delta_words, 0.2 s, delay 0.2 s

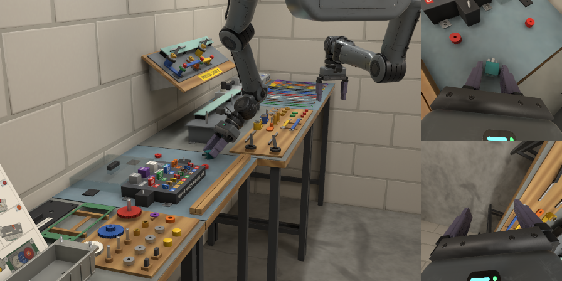R 486 435 2040, 0 100 0, -98 0 -21, 94. L -2 585 1795, -63 70 -34, -47 1 88, 40. Base. Camera 610, 0 29 96, 100 0 0

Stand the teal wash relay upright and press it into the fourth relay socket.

R right 0 L right 1 down 5 tipaway 0
